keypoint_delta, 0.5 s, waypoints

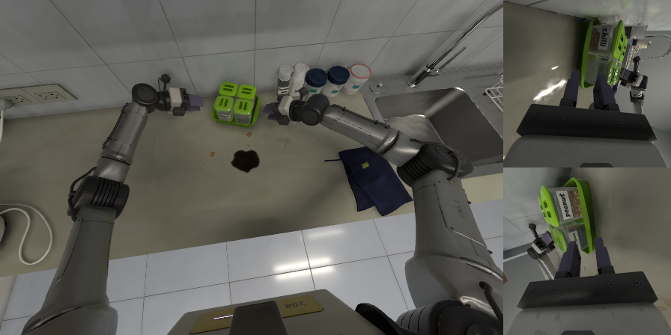R 69 516 427, -73 55 41, 56 82 -11, 26. L -208 514 465, 80 49 34, 56 -82 -12, 26. Base. Camera 1432, 0 93 36, 100 0 0

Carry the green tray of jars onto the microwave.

R500501500499500501499500501 L499506505500500501499500501 B500500500
